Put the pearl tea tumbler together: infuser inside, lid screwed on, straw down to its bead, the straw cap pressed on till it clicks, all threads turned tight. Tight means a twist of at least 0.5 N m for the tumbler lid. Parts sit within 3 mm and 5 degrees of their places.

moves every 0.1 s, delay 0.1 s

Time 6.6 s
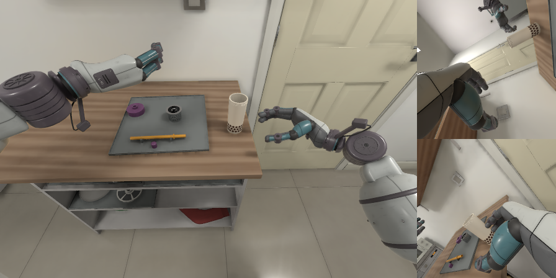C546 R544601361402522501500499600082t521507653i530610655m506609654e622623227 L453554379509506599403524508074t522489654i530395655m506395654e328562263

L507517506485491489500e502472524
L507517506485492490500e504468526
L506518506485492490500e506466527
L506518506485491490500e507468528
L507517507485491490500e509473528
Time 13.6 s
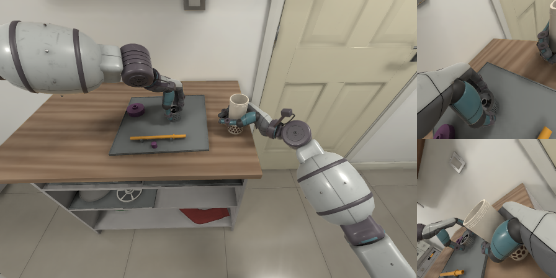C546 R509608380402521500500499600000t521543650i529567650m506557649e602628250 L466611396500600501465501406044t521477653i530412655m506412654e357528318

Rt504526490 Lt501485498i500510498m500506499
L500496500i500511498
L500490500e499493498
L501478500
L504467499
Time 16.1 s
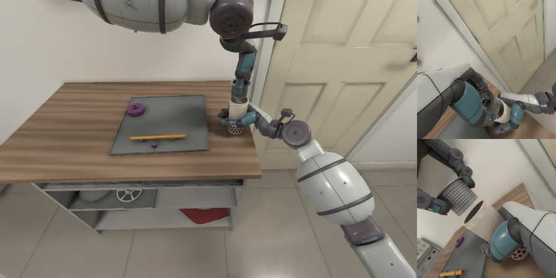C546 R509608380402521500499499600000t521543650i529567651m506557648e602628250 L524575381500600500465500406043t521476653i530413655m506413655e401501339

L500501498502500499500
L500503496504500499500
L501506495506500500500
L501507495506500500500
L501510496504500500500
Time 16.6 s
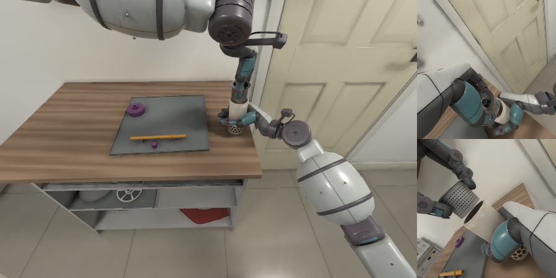C546 R509608380402521500499499600000t521543650i529567651m506557648e602628250 L524577379501600508465507407043t521476653i530413655m506413655e400502339

L500512499t501489499i499508499m500504499
L500512500t500496500i500503500m500501500
L500510500t500501500i500499500m500499500
L500507500
L500504500m500499500
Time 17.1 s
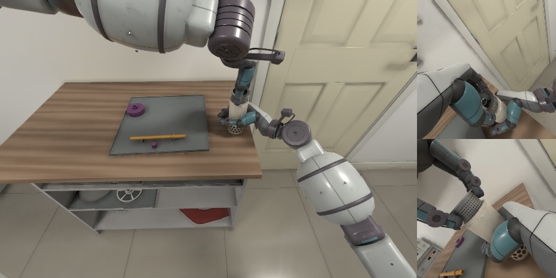C546 R509608380402521500499499600000t521543650i529567651m506557648e602628250 L524582379501600509465509407047t521478653i530411655m506411655e401505341

L500503500t500501500i500499500m500499500
L500503500t500503500i500497500m500497500
L500504500t500507500i500491500m500492500e502498500
L500504501t500510500i500489500m500489500
Lt501511499i500491499m500491499
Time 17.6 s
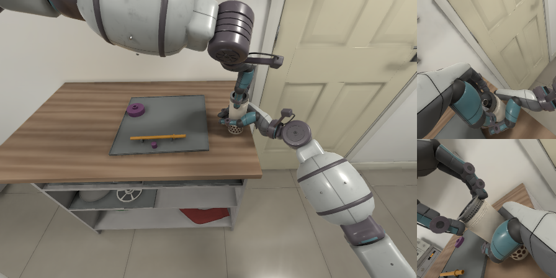C546 R509609380402521500499499600000t521543650i529567651m506557648e602628250 L524584379501600509465509407061t521485653i530403655m506403655e401505341

Lt500504500
Lt500499500
Lt500496500m500499500
L500499500
L500495500t500498500
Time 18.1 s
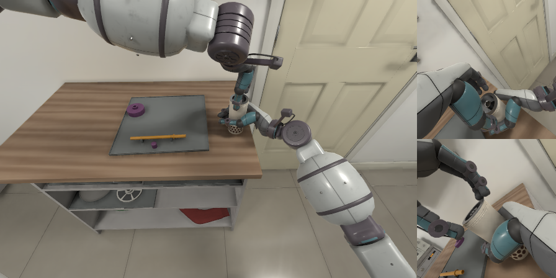C546 R509609380402521500499499600000t521543650i529567651m506557648e602628250 L524584379501600509465509407068t521487653i530398654m506398654e401505341

L499489500t500501500i499498500m500498500
L491482502501499500500t500505500i499495500m500494500
L481480504502498499500t500508500i500491500m500491500
L466487508502497499500t500507500e469500486
L453496511503496500500e460504482
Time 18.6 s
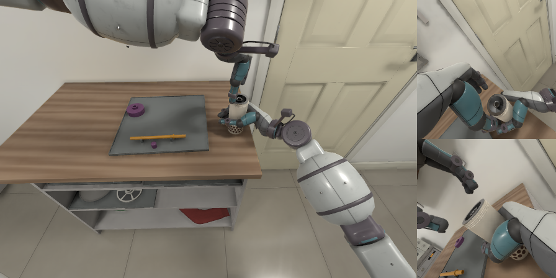C546 R509609380402521500499499600000t521543650i529567651m506557648e602628250 L517577381501599511467511406082t521493653i530390654m506390654e393504337

L447504512504495500500e456510480
L447508512504495500500e455515479
L448511512504495499500e457519478
L449514512504494500500e459520478
R500500501499500500500 L449516512504495500500e462529478
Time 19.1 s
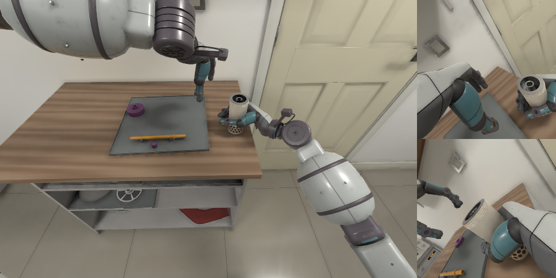C546 R509608380402521500499499600000t521543650i529567651m506557648e602628250 L492580387502598518475518405085t521494653i530389654m506389654e375509328

L450516512504495500500e461533476
R500501501498500501500 L449517512503495500500
L449516511504495500500
L449516512504495500500
R500501500499500500500 L450517511504495499500e472519470
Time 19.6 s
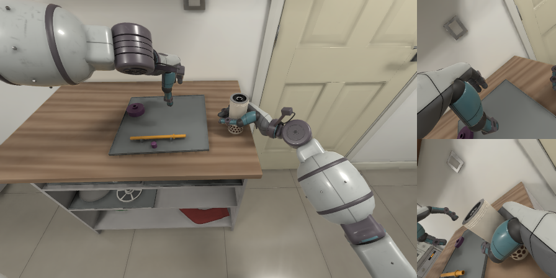C546 R509608381402521499499502600000t521543650i529567651m506557648e602627251 L463589395500597525485525404085t521494653i530389654m506389654e352526312

R500501501 L449517512504494499500e474517470
R500501501499500501500 L450516512504495500500e476517470
L449516512504495500500e478517470
L451516511504495500500
L455514510504495499500
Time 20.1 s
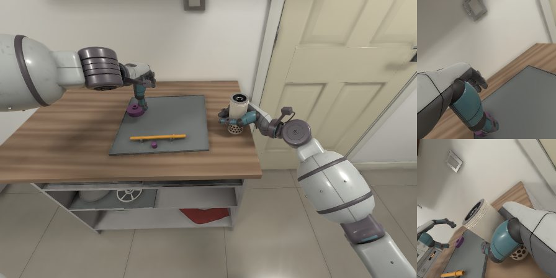C546 R510609381402520499499503600000t521543650i529567651m506557648e602627251 L439596401499595531493531405085t521494653i530389654m506389654e342534299

L462512509503496500500
L474509506502497500500
L485506504
L493503502
hold
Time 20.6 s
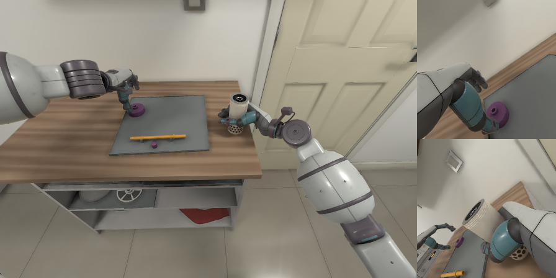C546 R510609381402520499499503600000t521543650i529567651m506557648e602627251 L424601404497594535498535406085t521494653i530389654m506389654e336539289

hold
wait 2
L500502502498500500500
L500505503494500499500
L500510505489500499500
L500514506485500499500
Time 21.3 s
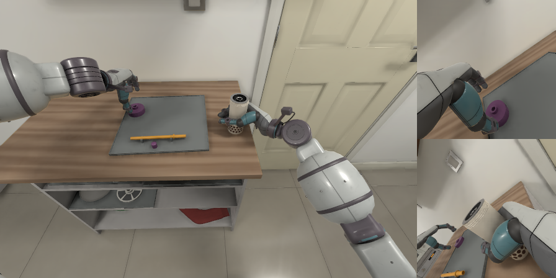C546 R510609381402520499499503600000t521543650i529567651m506557648e602627251 L424603405498596527499527404085t521494653i530389654m506389654e337538291

L500516507483500498500
L500516507483500498500
Re499501501 L500515506487500499500e511490517
L500514504491500499500t500496500i500504500m500502500
L500512502t500493500i500507500m500505500
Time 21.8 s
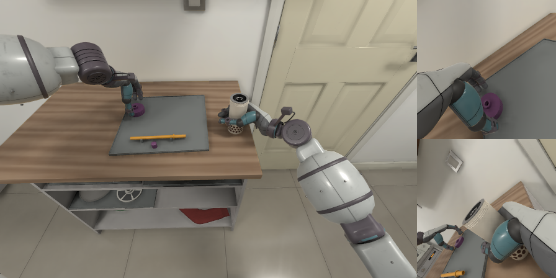C546 R509609381402520499499503600000t521543650i529567651m506557648e602627251 L424612407500600502499502400084t521494653i530390654m506389654e342534300

L500511500
L500506500t500494500i500506500m500505500
Lt500495500i500506500m500505500
Li500506500m500505500
Lt500496500i500505500m500505500
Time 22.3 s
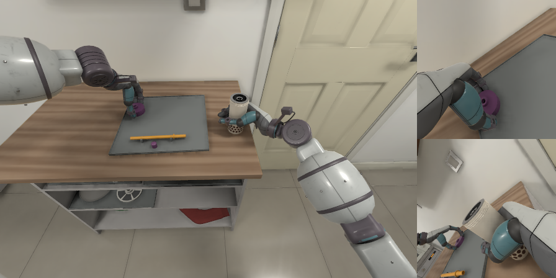C546 R510609381402520499499503600000t521543650i529567651m506557648e602627251 L424614407501600501499501400066t522485653i530400654m506397654e342534301

Lt500501500i500500501m500505500
Lm500505500
Lt500496500i500502500m500501500
Lt501486499i500509499m500502499
Lt501477497i500514498m500505499
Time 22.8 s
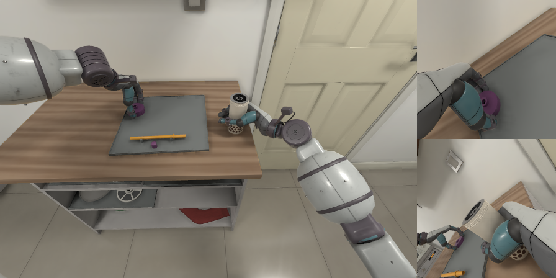C546 R510609381402520499499503600000t521543650i529567651m506557648e602627251 L424614407501600501499501400063t522485653i530401655m506401654e342534300

Lt501475497i499515498m500507499
Lt501475497i499517498m500509499
L500495500
L500487500m501510498
L503475500500499500500m501509498
